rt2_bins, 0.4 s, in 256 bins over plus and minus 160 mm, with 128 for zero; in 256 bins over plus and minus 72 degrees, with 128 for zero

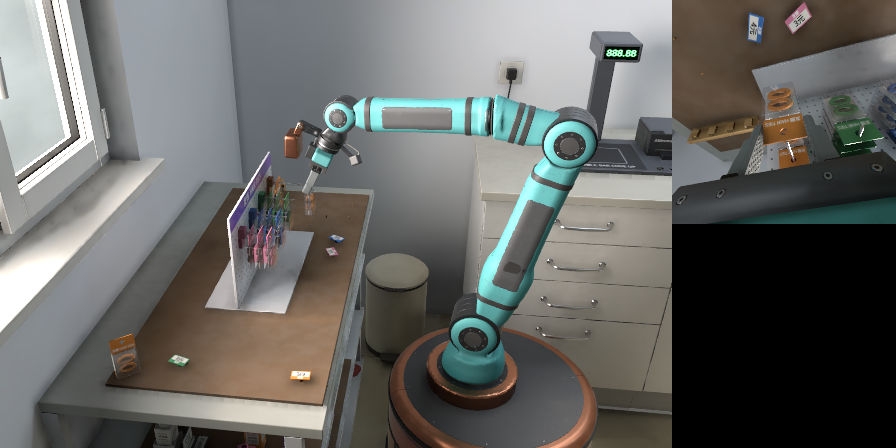R 538 -19 1014, 42 4 -91, -9 100 0, 49. Camera 76 1535 1768, 21 -85 -48, -97 -24 -1

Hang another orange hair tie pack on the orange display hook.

0 151 130 128 128 128 128 147
